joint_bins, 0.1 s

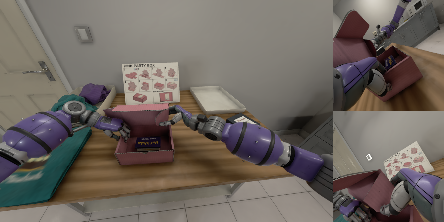R joints 78 51 -62 106 43 -8 88, 577 -40 149, 13 93 -33, 97 -6 23, 35, tips 15 11 124, 21 63 126, 4 61 126, -12 61 122. L joints 90 40 -57 69 116 -77 -79, 555 144 51, -1 -28 -96, 7 96 -28, 3, tips 14 -40 123, 21 -58 126, 4 -58 127, -13 -59 122. Torso joints 368. Base. Camera 190 -12 463, 80 -11 -59, -13 -99 0

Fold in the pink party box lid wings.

128 127 128 127 128 127 128 86 128 128 128 128 126 128 128 128 128 128 126 128 128 128 128 128 128 128 128 0 128 128 128 128 128 128 128 128 128 128 128 128 128 128 128 128
